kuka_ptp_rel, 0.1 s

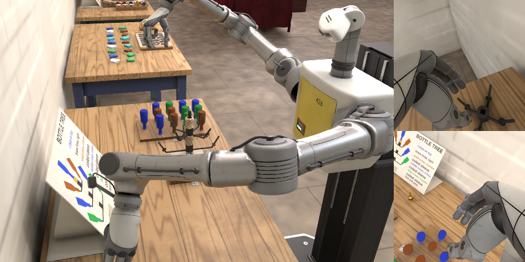R joints 37 98 -4 88 115 -88 4, 527 -560 1130, -13 25 -96, 96 26 -6, 41, tips 14 22 134, 26 79 136, 7 79 135, -11 44 71. L joints 91 47 -92 62 -115 87 -46, 788 321 871, 34 1 -94, 2 -100 0, 40, tips 14 -23 134, 25 -79 136, 7 -79 136, -10 -44 71. Torso joints 595. Base. Camera 738 971 1577, -21 -85 -48, -97 23 1

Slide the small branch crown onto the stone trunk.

R: PTP_REL {A1 0.36, A2 -0.22, A3 -0.21, A4 -0.09, A5 -0.22, A6 -0.17, A7 0.06}
L: PTP_REL {A1 -1.51, A2 -1.75, A3 -0.13, A4 -2.83, A5 -0.62, A6 -1.64, A7 -0.37}
L: GRIP(40.7)
